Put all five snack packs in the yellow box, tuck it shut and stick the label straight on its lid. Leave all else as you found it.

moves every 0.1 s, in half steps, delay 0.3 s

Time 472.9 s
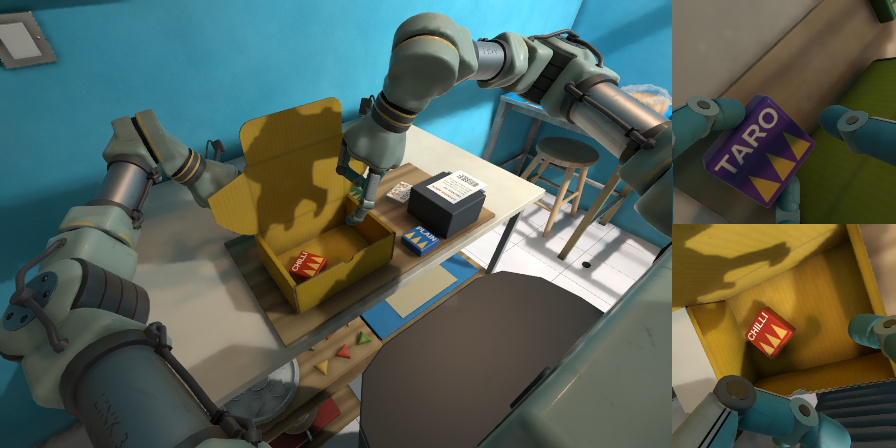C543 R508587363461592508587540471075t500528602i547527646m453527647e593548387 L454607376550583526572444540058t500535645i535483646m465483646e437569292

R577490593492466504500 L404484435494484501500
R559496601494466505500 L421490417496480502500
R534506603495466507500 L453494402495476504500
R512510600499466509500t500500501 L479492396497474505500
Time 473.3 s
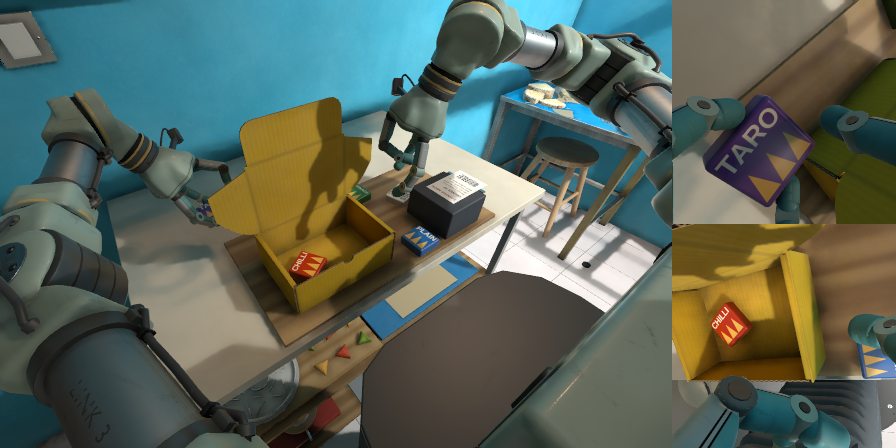C543 R524584377458591496590541485075t500528602i547527646m453527647e616551386 L436601370548584527569446548058t500535645i535483646m465483646e435561289

R487520593500466510500 L509490395499470504500e448542370
R466530586502466511500 L532488393499466504500
R445544577505466513500t500500499 L555486397501462506500
R432558565509466516500 L577484408501460506500
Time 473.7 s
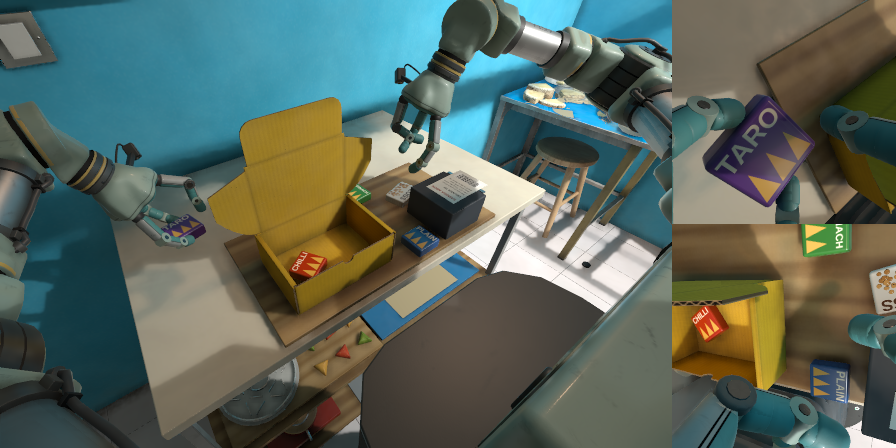C543 R528586395456588485589545502075t500528603i547527646m453527647e619553386 L430600353541586532562448559058t500535645i535483646m465483646e424565268

R427568547510468517500 L597484426502458504500
R430574532510470517500t500500501 L611482450502458501500
R444572518509472516500t500500501 L622482477503458499500
R460562509508478513500 L627482502503460499500
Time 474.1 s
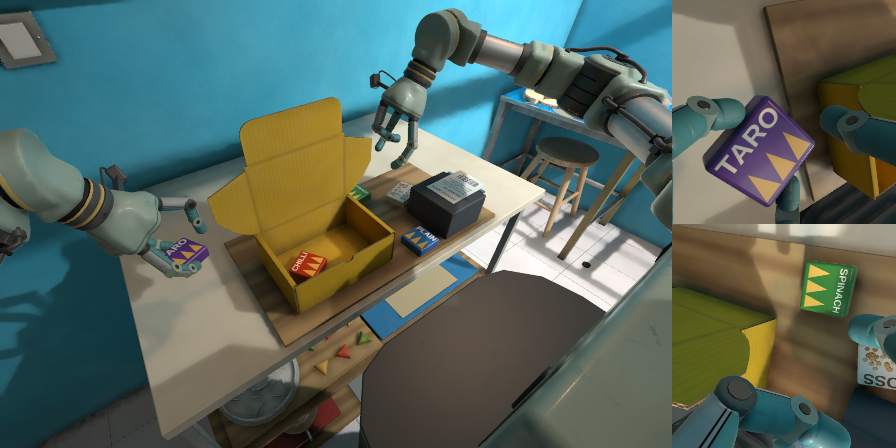C543 R517595407452585478583552522075t500528602i547527646m453527647e607558388 L441598338529586541548450572058t500535645i535483646m465483646e419571247

R478544504506484509500 L628484525503464499500e516514586
R490522500t500500499 L626486542503466499500
R498506499 L621488556503468499500
L616490567503470499500
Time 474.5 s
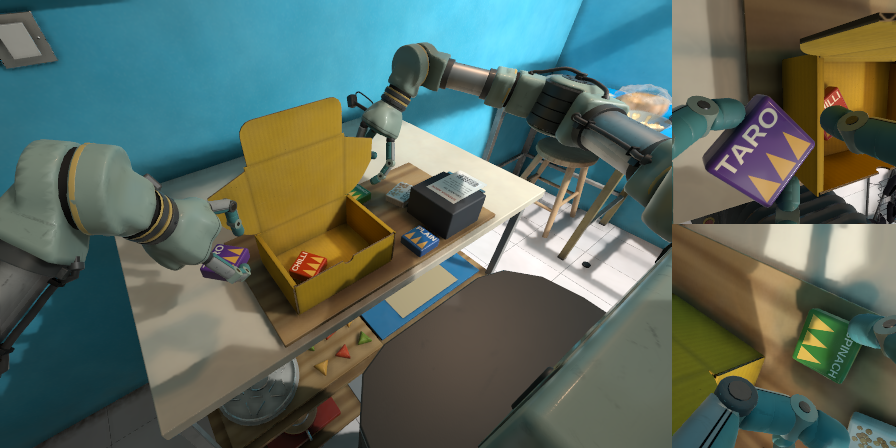C543 R509607409449582475574557536075t500528603i547527646m453527647e599565388 L461595336517586548530449580058t500535645i535483646m465483646e420573252

Rt500500501 L612494574506472499500
Rt500500501 L609498579506472499500
L601504576506472499500e569468622
L591512572506472499500e566458603
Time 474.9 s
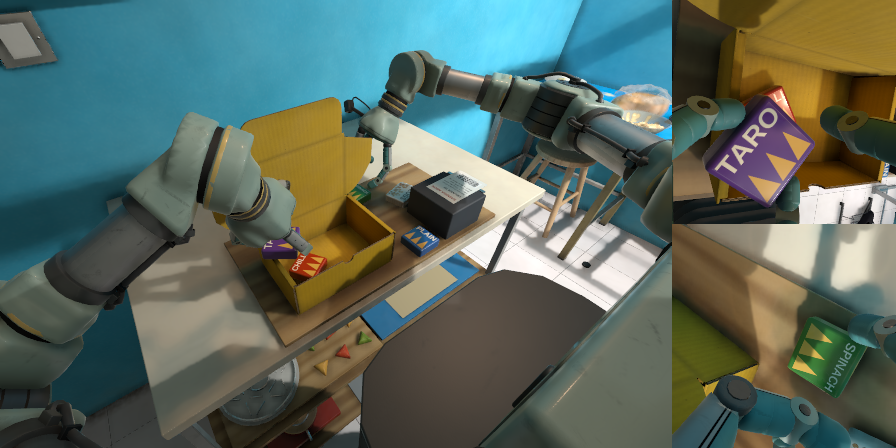C543 R508608410449582474573557537075t500528602i547527646m453527647e599565388 L481594348508585552515447584058t500535645i535483646m465483646e428572275

Rt500500499 L573516560506472499500e557458580
L554518544507476497500e545466558
L535518526507484497500e531480536
Rt500500501 L517510511504492498500
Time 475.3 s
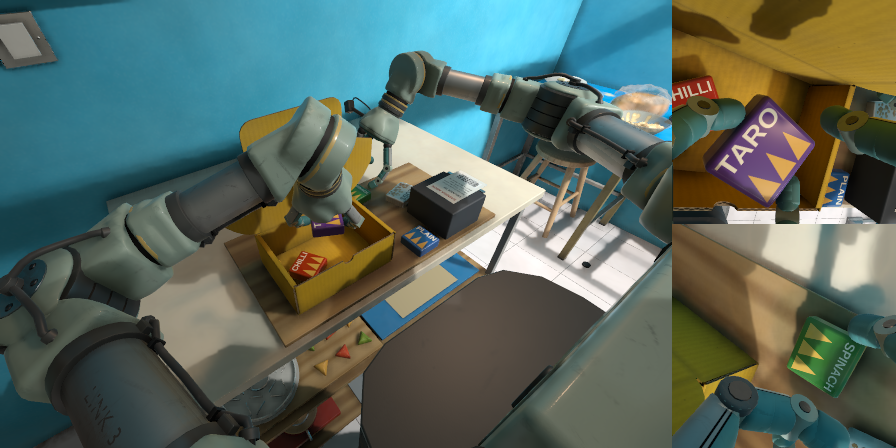C543 R508607410449582474573557537075t500528602i547527646m453527647e599565388 L497596361499583555500445583058t500535645i535483646m465483646e439565294

Rt500500501 L505500503
hold
L499498497500500500500
Rt500500499
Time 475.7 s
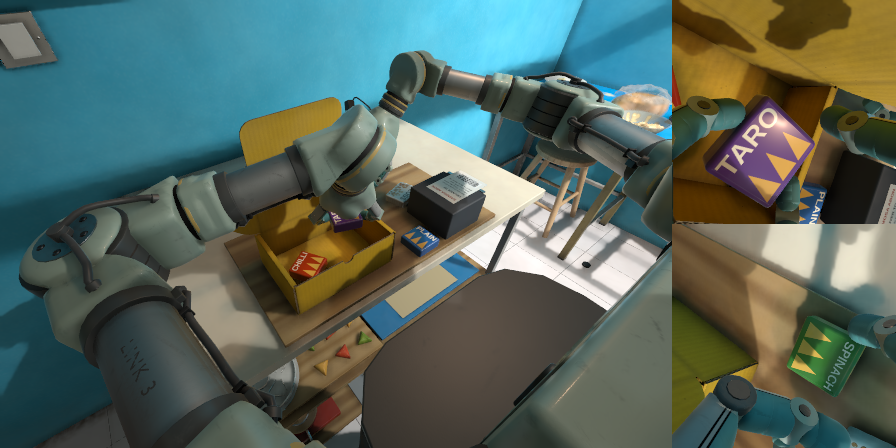C543 R508608410449582474573557537075t500528602i547527646m453527647e599565388 L502598365496582557494443582058t500535645i535483646m465483646e443562299

Rt500478526i486492500m514492500 L501502498
R502498497t500442543i494496500m506496500 L500514500e497500498
Rt500433537i500501500m499500500 L499532502e498498496
R499500497t500451517i505503500m495503500 L497550505e498504496
R498502496t500471503 L497560508e499518497
